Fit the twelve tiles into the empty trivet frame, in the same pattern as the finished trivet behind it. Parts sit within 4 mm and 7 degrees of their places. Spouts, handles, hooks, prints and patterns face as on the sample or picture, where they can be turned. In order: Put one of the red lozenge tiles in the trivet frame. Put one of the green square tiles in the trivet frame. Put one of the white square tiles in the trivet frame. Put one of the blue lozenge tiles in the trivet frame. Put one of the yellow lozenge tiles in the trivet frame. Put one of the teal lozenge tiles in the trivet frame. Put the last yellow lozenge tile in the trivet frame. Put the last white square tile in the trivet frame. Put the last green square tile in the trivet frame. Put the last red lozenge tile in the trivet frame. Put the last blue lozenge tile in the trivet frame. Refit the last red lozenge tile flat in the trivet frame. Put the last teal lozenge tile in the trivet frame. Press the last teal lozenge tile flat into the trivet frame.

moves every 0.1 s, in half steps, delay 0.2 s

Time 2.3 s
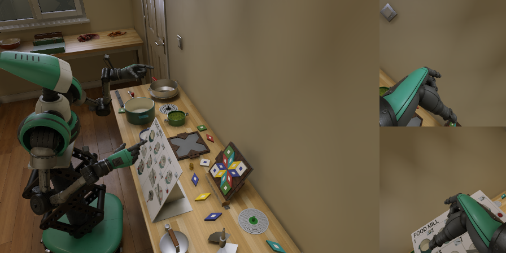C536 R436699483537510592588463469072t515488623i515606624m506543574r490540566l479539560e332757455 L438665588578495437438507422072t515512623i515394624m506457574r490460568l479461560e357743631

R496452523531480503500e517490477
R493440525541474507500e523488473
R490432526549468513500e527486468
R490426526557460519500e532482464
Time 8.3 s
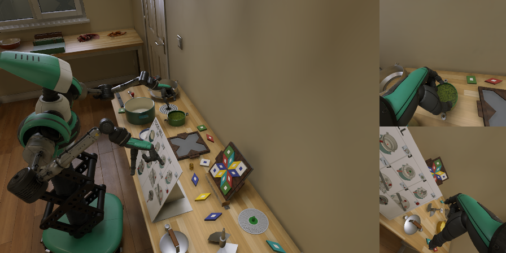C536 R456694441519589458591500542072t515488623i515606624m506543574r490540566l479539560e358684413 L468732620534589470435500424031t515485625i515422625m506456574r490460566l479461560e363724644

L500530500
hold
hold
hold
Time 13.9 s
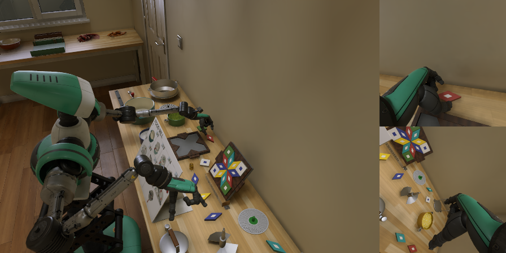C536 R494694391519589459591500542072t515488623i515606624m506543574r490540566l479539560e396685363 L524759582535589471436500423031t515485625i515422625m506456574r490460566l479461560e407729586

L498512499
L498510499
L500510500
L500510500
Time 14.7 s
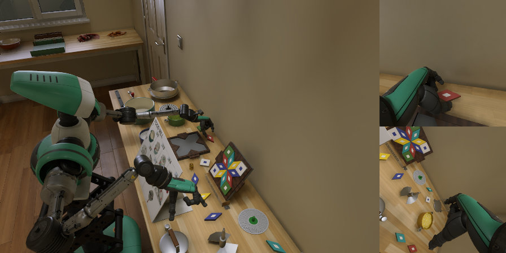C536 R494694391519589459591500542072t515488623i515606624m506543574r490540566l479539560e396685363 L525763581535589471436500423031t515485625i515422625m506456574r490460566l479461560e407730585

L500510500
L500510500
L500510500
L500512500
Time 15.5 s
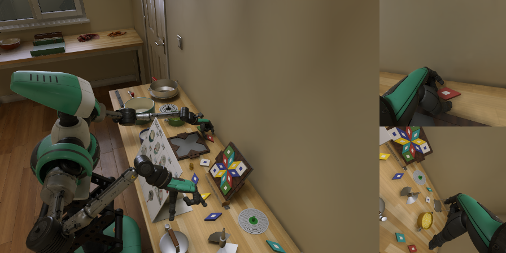C536 R494694391519589459591500542072t515488623i515606624m506543574r490540566l479539560e396685363 L525768581535589471436500423031t515485625i515422625m506456574r490460566l479461560e407731583

L502508501
L500512500
L500512500
L498512499
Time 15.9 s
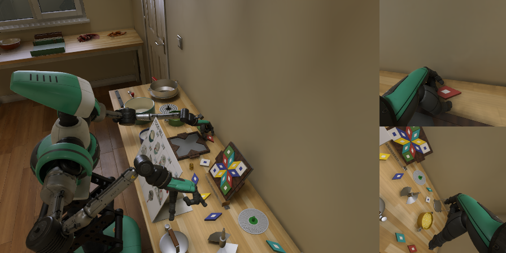C536 R494694392519589459591500542072t515488623i515606624m506543574r490540566l479539560e396684363 L525770581535589471436500423031t515485625i515422625m506456574r490460566l479461560e407731584

L500500500
L500498500
hold
hold
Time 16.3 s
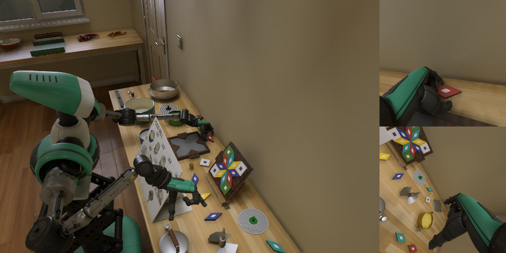C536 R494694391519589459591500542072t515488623i515606624m506543574r490540566l479539560e396684363 L524771582535589471436500423031t516485625i515422625m506456574r490460566l479461560e406731583

hold
hold
L497498501
Lt500496500i500503500
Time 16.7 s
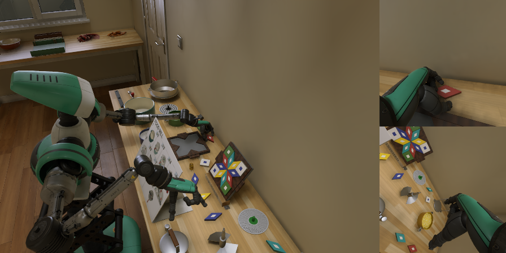C536 R494694391519589459591500542072t515488623i515606624m506543574r490540566l479539560e396684363 L525771582535589471436500423031t515485625i515422625m506456574r490460566l479461560e406731583

Lt500490500i500508500
L500498500t500487500i500512500
Lt500495500i500506500
Lt500495499i500505499m500500499r500500499l500500499
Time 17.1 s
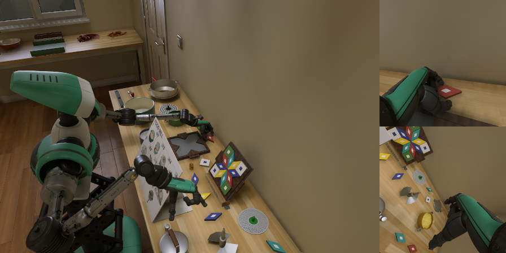C536 R494694391519589459591500542072t515488623i515606624m506543574r490540566l479539560e396684363 L524771582535589471436500423026t515481625i516425625m506456574r490460566l479461560e406731584

Lt500490497i501509497m500500497r500500497l500500497
L500498500t501486496i502513496l501500497
L500490500i501513497m500500497r500500497
L500482500t501487497i501513497m500500497r500500497l501499498
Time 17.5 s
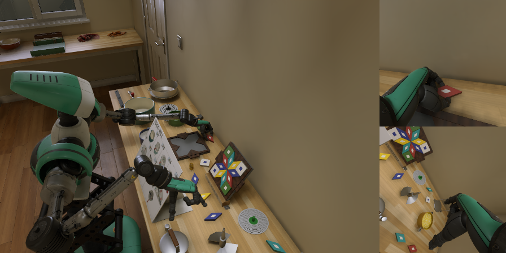C536 R494694391519589459591500542072t515488623i515606624m506543574r490540566l479539560e396684363 L524771582535589471436500423017t515476624i515430625m506456573r490460565l478461558e406731584

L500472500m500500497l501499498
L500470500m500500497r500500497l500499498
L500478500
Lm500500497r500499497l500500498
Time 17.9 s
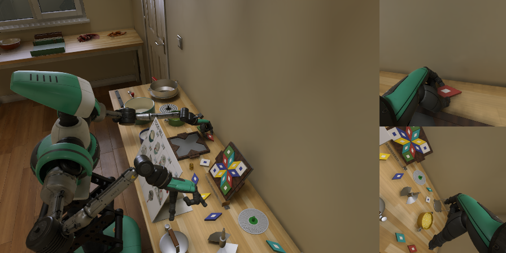C536 R494694391519589459591500542072t515488623i515606624m506543574r490540566l479539560e396684363 L525768582535589471436500423016t515475624i515431625m506456569r490460561l479460555e406731584

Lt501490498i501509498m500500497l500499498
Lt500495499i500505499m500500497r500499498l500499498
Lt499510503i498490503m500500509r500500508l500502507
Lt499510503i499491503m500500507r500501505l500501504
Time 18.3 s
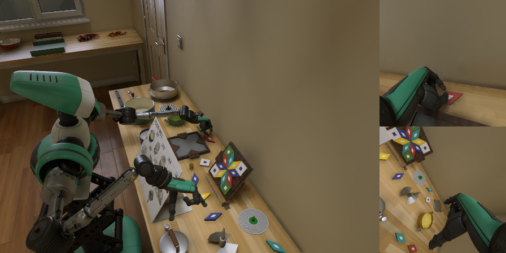C536 R494694391519589459591500542072t515488623i515606624m506543574r490540566l479539560e396684363 L525765582535589471436500423000t516462621i517443622m506456565r490460558l479459553e407730584

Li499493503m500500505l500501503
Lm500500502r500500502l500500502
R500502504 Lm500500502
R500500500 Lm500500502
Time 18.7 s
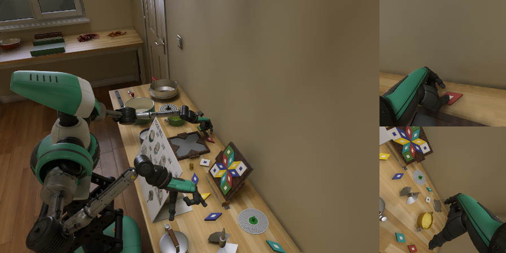C536 R494694391519589459591500542072t515488623i515606624m506543574r490540566l479539560e396684363 L525765582535589471436500423009t515470624i516435625m506457571r490460563l478460557e407730584

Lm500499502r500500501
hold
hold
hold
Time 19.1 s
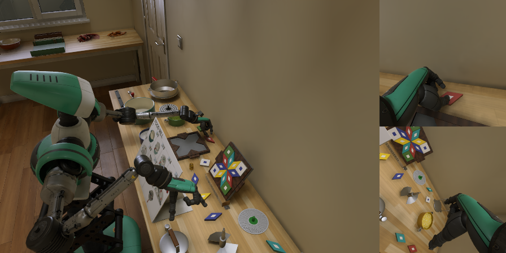C536 R494694391519589459591500542072t515488623i515606624m506543574r490540566l479539560e396684363 L525765582535589471436500423010t515471624i515435626m506457573r490460565l478461559e407730584

L500498500501498503500t500502500i500498499
L501496498503494503500t500508500i500493499
L500494496506490507500t500513500i500488500
L499494493508486510500
L499494488509482515500
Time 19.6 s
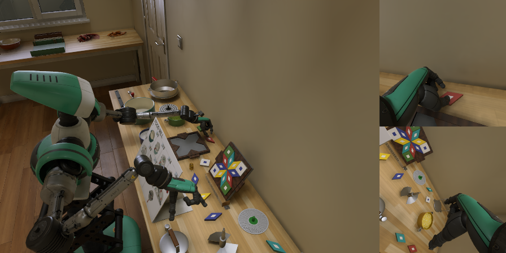C536 R494694392519589459591500542072t515488623i515606624m506543574r490540566l479539560e396684363 L525765582534590472437500422014t515473624i515433625m506456574r490460566l478461559e407730584

L499494488511480516500
L499496488509480515500
L498496490507482514500
L500498491506486511500
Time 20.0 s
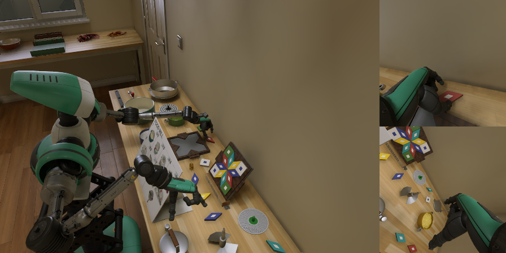C536 R494694391519589459591500542072t515488623i515606624m506543574r490540566l479539560e396684363 L524764580529594481447500415029t515484624i515423625m506456574r490460566l478461559e412728580

L499498493505490509500
L499498497502494505500
hold
L500500500
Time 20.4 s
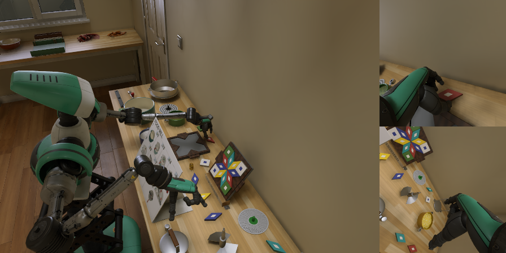C536 R494694391519589459591500542072t515488623i515606624m506543574r490540566l479539560e396684363 L524763579523597488456500410029t515484624i515423625m506456574r490460566l478461559e417725575

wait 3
L500500500
hold
hold
L501500498
hold
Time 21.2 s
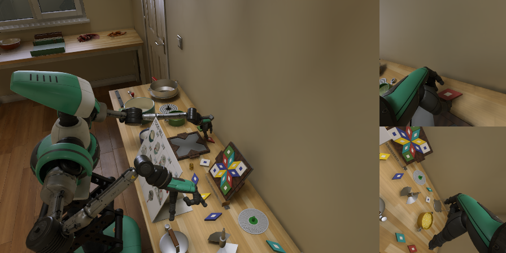C536 R494694391519589459591500542072t515488623i515606624m506543574r490540566l479539560e396684363 L524764578522597489457499410029t515484624i515423625m506456574r490460566l478461559e418725574

hold
L500502500
L500506500502498501500
L498510499
L498510499
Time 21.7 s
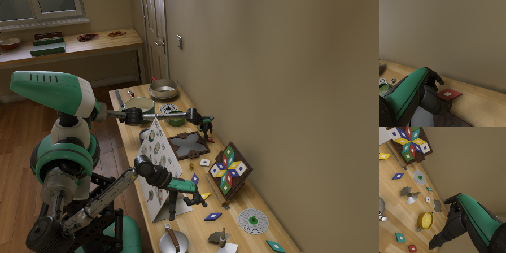C536 R494694391519589459591500542072t515488623i515606624m506543574r490540566l479539560e396684363 L524764578522597489457499410029t515484624i515423625m506456574r490460566l478461559e418725574

L499510502
L499510502
L500512500
L500512500
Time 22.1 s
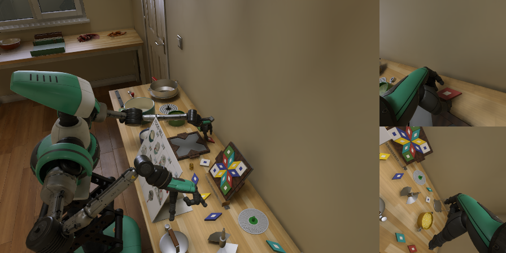C536 R494694391519589459591500542072t515488623i515606624m506543574r490540566l479539560e396684363 L524766578522597490457500410029t515484624i515423625m506456574r490460566l478461559e418725573

L500510500
L498510499
L498510499
L500510500
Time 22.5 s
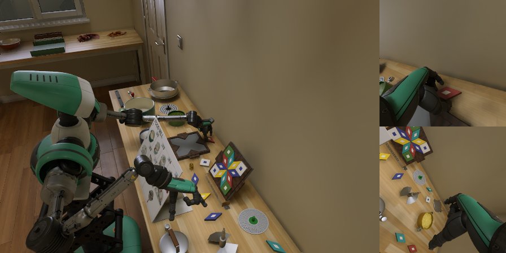C536 R494694391519589459591500542072t515488623i515606624m506543574r490540566l479539560e396684363 L524768578521597490457500410029t515484624i515423625m506456574r490460566l478461559e418726573

L502510501
L500510500
L499510502
L500500500
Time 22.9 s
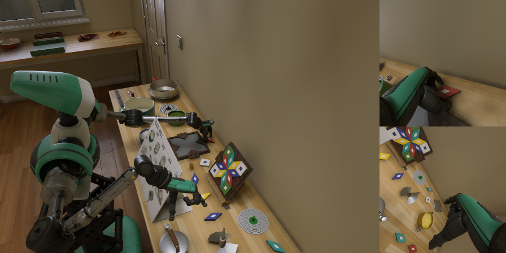C536 R494694391519589459591500542072t515488623i515606624m506543574r490540566l479539560e396684363 L524771578521597490457500410029t515484624i515423625m506456574r490460566l478461559e418726572

hold
Li499499500
hold
hold
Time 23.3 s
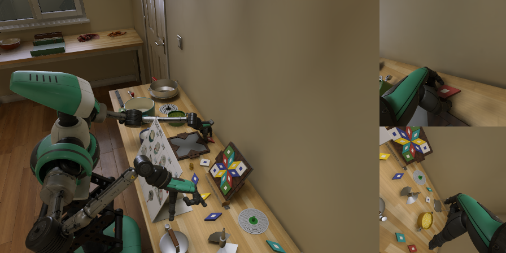C536 R494694391519589459591500542072t515488623i515606624m506543574r490540566l479539560e396684363 L524771578521597490457500410029t515484624i515423625m506456574r490460566l478461559e418726572

hold
L499498502
Lt499497500i500503500
Lt500492500i501509500
Lt500488500i500512500
Lt500498500i500502500
Lt500495499i500506498m500500499r500499499
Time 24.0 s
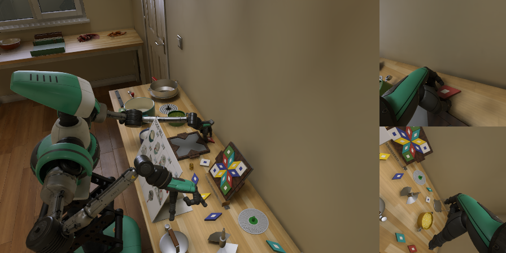C536 R494694392519589459591500542072t515488623i515606624m506543574r490540566l479539560e396684363 L524771578521597490457500410025t515481624i515426626m506456574r490460566l478461559e418726572

L500498500t501490498i502511497m500500497r500500497l501500497
L500496500t501487497i502513497
L498490499t501487497m500500497r500500497
L498482499t501486497i501513497m500500497r500500497l501499498
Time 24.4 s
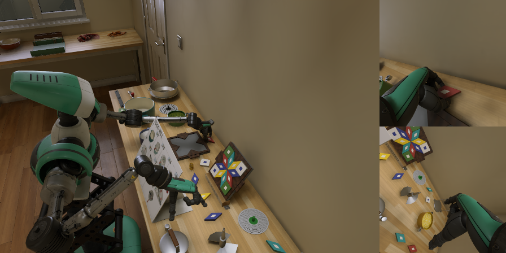C536 R494694391519589459591500542072t515488623i515606624m506543574r490540566l479539560e396684363 L524771578521597490457500410018t515477624i515431625m507456573r490460565l478461558e418726572

L500474500m500500497l501499498
L500470500m500500497r500500497l500499498
L500478500
Lm500500497r500499497l500500498
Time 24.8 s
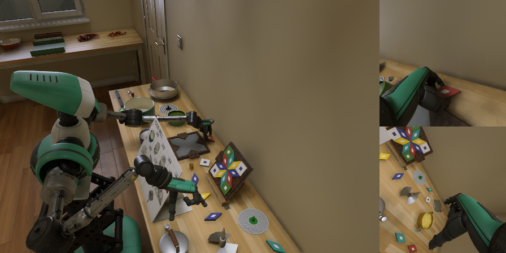C536 R494694391519589459591500542072t515488623i515606624m506543574r490540566l479539560e396684363 L524768578521597490457500410017t515476624i515432625m507456569r491460561l479460555e418726573

hold
Lm500500497l500499498
L498498499r499499499
L496490500500504500500
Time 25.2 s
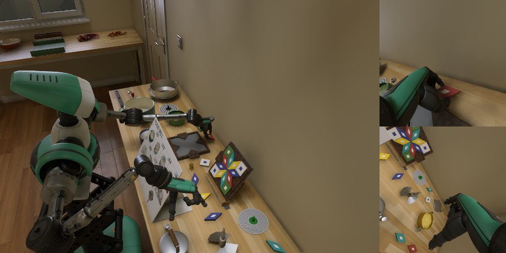C536 R494694391519589459591500542072t515488623i515606624m506543574r490540566l479539560e396684363 L524765578522597490457500410017t515476624i515432625m507456565r491459558l479460553e418725573

L488482501500508500500m500499498r499499499l500499499
L476474505500516500500
L460472506500522500500
L442474507501528498500
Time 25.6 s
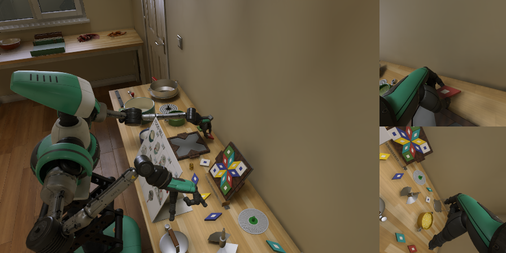C536 R494694391519589459591500542072t515488623i515606624m506543574r490540566l479539560e396684363 L523763578521597489454500411017t515476624i515432625m507455563r490458556l478458551e417725575

L428478505500532500500
L419482494500536500500e421512568
L419486481500540500500
L427492458500540500500
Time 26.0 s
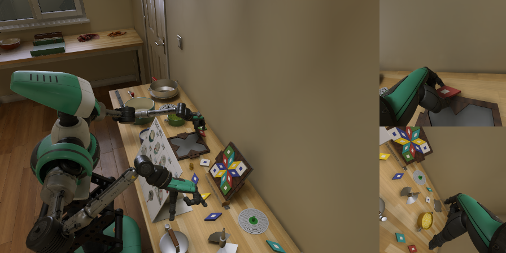C536 R494694392519589459591500542072t515488623i515606624m506543574r490540566l479539560e396684363 L510758579519597485437501422017t515476624i515432625m507455562r490458556l478458551e406730586

L438498442499540502500
L456504428499538502500
L471510423499538502500
L483516426497534501500
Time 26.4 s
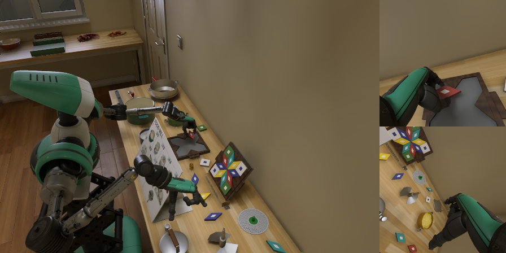C536 R494694392519589459591500542072t515488623i515606624m506543574r490540566l479539560e396684363 L496757570515597481418501442017t515476624i515432625m507455562r490458556l478458551e392731596

L488518438497530501500
L493520457500522500500
L495520476500516500500
L499514488
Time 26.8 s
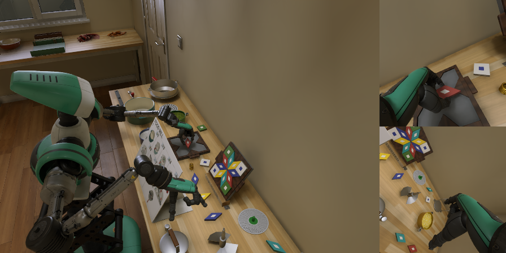C536 R494694391519589459591500542072t515488623i515606624m506543574r490540566l479539560e396684363 L492760556509597477407500462017t515476624i515432625m507455562r490458556l478458551e390733595

hold
hold
L499498502
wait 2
L499504502498502499500
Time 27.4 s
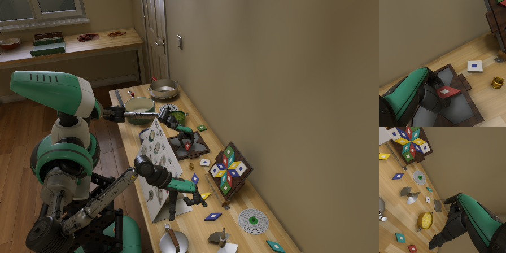C536 R494694391519589459591500542072t515488623i515606624m506543574r490540566l479539560e396684363 L492762554508597477406500467017t515476624i515432625m507455562r490458556l478458551e389734595

L498510504498504499500
L497518503
L497520501
L500518500
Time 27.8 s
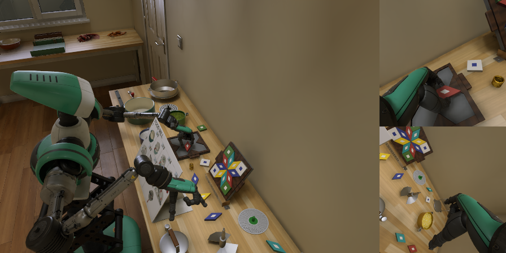C536 R494694391519589459591500542072t515488623i515606624m506543574r490540566l479539560e396684363 L491764554508597476405500468017t515476624i515432625m507455562r490458556l478458551e389734595

L500514500
L501508498
L502504495t500490498i502510498r500499500
Lt500497499i501503499
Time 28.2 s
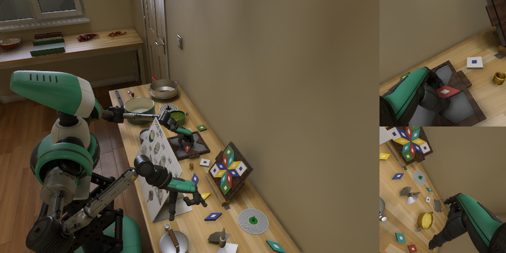C536 R494694391519589459591500542072t515488623i515606624m506543574r490540566l479539560e396684363 L491767555508597476405500468017t515476624i515432625m507455562r490458556l478458551e388735595

Lt500501500i500499500r500501500
Lt500501500r500501500
Lt500502500i499498500
Lt501502500i500498500
